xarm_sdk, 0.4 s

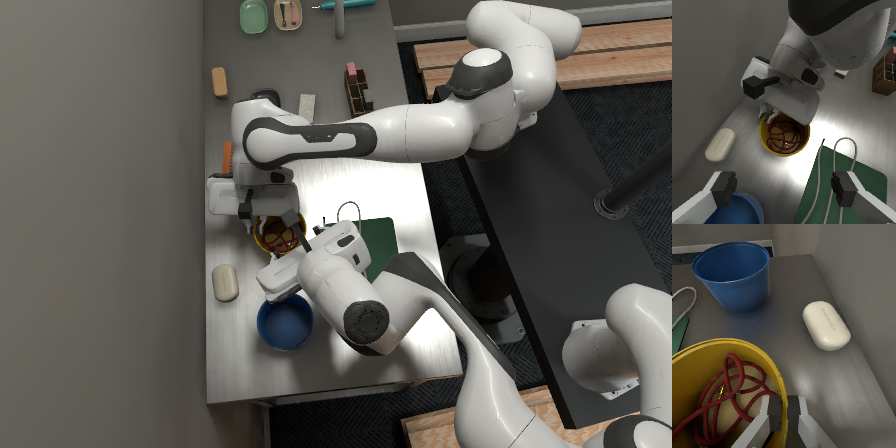R 762 -98 64, 21 75 -63, 96 -28 -1, 4. L 676 20 215, 25 -74 -63, -95 -32 0, 80. Camera 674 346 1087, -8 -37 -93, -97 25 -1
right.set_servo_cartesian([762.0, -98.1, 64.4, -179.2, -51.1, 73.1])
right.set_gripper_position(42)
left.set_servo_cartesian([676.2, 19.9, 215.3, 179.8, -51.2, -71.2])
left.set_gripper_position(849)

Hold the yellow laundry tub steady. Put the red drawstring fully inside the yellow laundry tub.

right.set_servo_cartesian([762.2, -97.8, 64.2, -180.2, -51.0, 73.8])
right.set_gripper_position(216)
left.set_servo_cartesian([676.3, 20.0, 215.1, 179.7, -51.2, -71.1])
left.set_gripper_position(850)
